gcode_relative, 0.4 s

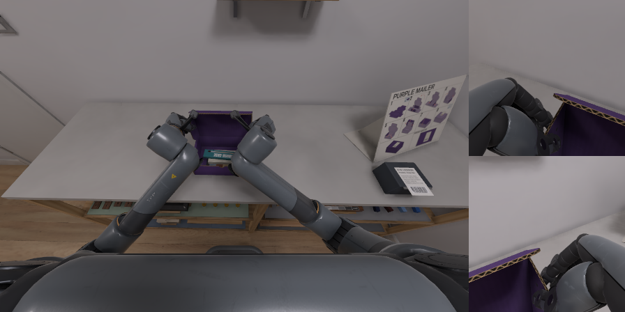R 541 -65 990, 56 34 -76, 61 -79 9, 1, tips 21 41 123, 25 64 127, 6 53 125, -13 55 120. L 548 162 990, 53 -37 -76, -66 -74 -10, 0, tips 21 -42 122, 25 -63 127, 6 -53 124, -13 -57 120. Base. Head 0 55. Camera 120 0 1407, 58 0 -82, 0 -100 0

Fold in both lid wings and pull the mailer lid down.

T1 G91 G1 X-27.1 Y-1.2 Z-17.4 A-1.0 B-6.8 C4.1 S0.0
T1 M100 (thumb) -0.6 -8.1 4.1
T1 M100 (index) 0.6 4.3 2.4
T1 M100 (middle) 0.0 2.6 1.2
T1 M100 (ring) 0.2 0.9 1.0
T2 G91 G1 X-28.9 Y-1.0 Z-16.7 A0.5 B-6.9 C-1.9 S0.2
T2 M100 (thumb) -1.9 8.7 3.8
T2 M100 (index) -0.2 -5.0 2.6
T2 M100 (middle) 0.0 -1.7 1.2
T2 M100 (ring) 0.3 -1.3 -0.2
